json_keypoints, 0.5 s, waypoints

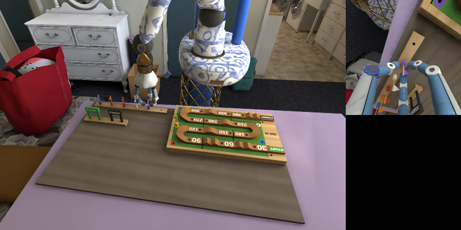R 308 -253 61, 0 0 -100, 99 -12 0, 21, tips 0 -19 146, 16 10 147, -16 9 146. Base. Camera 1018 -97 594, -76 -5 -65, -7 100 0
{"arm": {"points": [308.5, -252.9, 180.7, 287.7, -250.5, 60.8, 328.8, -255.6, 60.7], "thumb": [0.0, -18.8, 146.2], "index": [16.2, 9.6, 146.8], "middle": [-16.0, 9.5, 146.3]}, "base": [0.0, 0.0, 0.000]}

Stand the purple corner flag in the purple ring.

{"arm": {"points": [308.3, -252.8, 159.2, 292.7, -251.1, 39.1, 324.0, -255.0, 39.2], "thumb": [0.0, -13.5, 146.4], "index": [11.2, 6.6, 146.8], "middle": [-12.0, 7.5, 147.3]}, "base": [-0.1, 0.3, 0.000]}
